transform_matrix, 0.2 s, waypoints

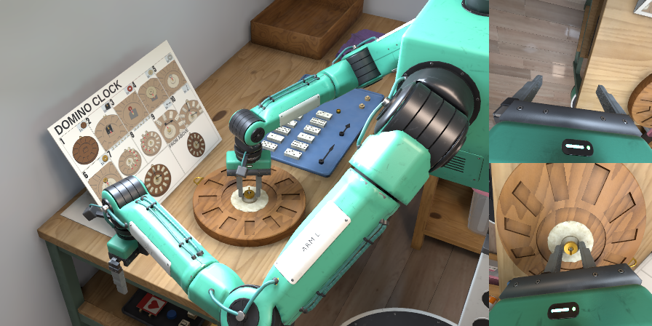R 523 7 54, 0 0 -100, 87 50 0, 35. L 575 402 121, 0 0 -100, 0 -100 0, 110. Base. Camera -80 1058 1155, 39 -66 -64, -87 -49 -2
right matrix: -0.498 0.867 -0.004 0.523 0.867 0.498 -0.001 0.007 0.001 -0.004 -1.000 0.054; gripper: 0.035
left matrix: 1.000 0.000 -0.002 0.575 0.000 -1.000 -0.002 0.402 -0.002 0.002 -1.000 0.121; gripper: 0.110
base: 0.000 0.000 0.000

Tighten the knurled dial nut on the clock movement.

right matrix: -0.853 0.522 -0.006 0.523 0.522 0.853 0.000 0.007 0.005 -0.003 -1.000 0.054
left matrix: 1.000 0.000 -0.002 0.574 0.000 -1.000 -0.001 0.402 -0.002 0.001 -1.000 0.121
